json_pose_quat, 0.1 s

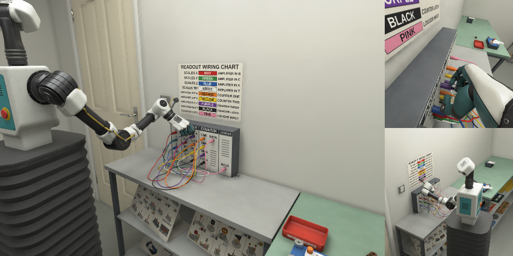R 577 -415 201, 46 -13 -88, -28 -96 0, 14, tips 17 27 106, 17 67 108, 6 43 73, -10 39 64, -22 39 58. Base. Camera -533 -979 595, 86 42 -28, 43 -90 -2
{"arm": {"position": [0.577, -0.415, 0.201], "rotation": [0.035, 0.959, -0.136, 0.245], "gripper": 0.014, "thumb": [0.017, 0.027, 0.106], "index": [0.017, 0.067, 0.108], "middle": [0.006, 0.043, 0.073], "ring": [-0.010, 0.039, 0.064], "little": [-0.022, 0.039, 0.058]}, "base": [0.000, 0.000, 0.000]}

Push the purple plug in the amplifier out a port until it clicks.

{"arm": {"position": [0.576, -0.430, 0.188], "rotation": [0.036, 0.959, -0.136, 0.246], "index": [0.017, 0.068, 0.108], "middle": [0.006, 0.043, 0.074], "ring": [-0.010, 0.039, 0.065], "little": [-0.021, 0.039, 0.060]}}
